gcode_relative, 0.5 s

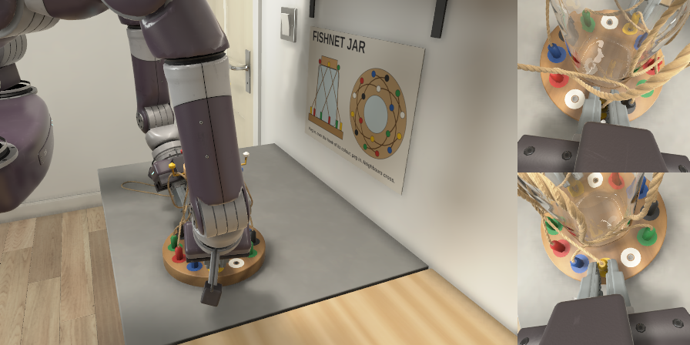R 386 -236 54, 12 60 -79, 98 -20 -1, 12. L 387 -85 56, 17 -65 -74, -97 -23 -3, 12. Base. Camera 235 -812 487, 34 84 -42, 93 -37 0

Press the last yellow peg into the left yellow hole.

T1 G91 G1 X-0.1 Y0.2 Z-5.6 A0.0 B0.0 C0.0 S0.2
T2 G91 G1 X0.0 Y0.1 Z-6.6 A0.0 B0.0 C0.0 S0.0
